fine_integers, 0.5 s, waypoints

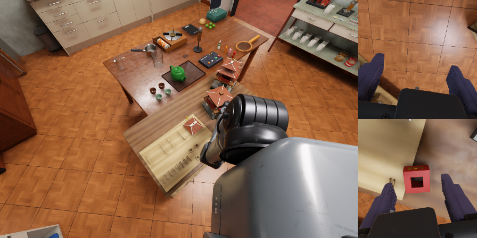R -16 -574 900, 9 11 -99, -22 -97 -13, 68. L 321 480 1068, 0 0 -100, 0 -100 0, 94. Base. Head -80 60. Camera 172 -65 1812, 9 -49 -87, -98 -18 0
-1595,-57399,90024,-29980,3465,-1218,6825,32059,48001,106779,-31414,0,-3,9400,0,0,0,-13897,10494

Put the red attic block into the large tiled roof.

-3895,-56006,85904,-29507,5181,-1221,6825,32074,47980,106776,-31414,-2,0,9400,-48,-25,-1,-13877,10497
